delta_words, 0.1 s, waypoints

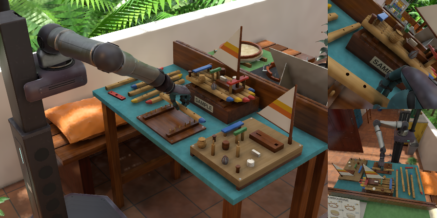R 50 918 1595, 11 99 7, 80 -13 59, 20, tips 15 30 124, 24 65 125, 6 65 125, -10 42 56, -22 42 51. Base. Camera 986, -1 50 86, 100 3 0

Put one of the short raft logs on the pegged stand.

R right 1 down 3 away 1 tipnear 1 close 15t501514495i499495499m500493497r501499500l500500500 B500499500
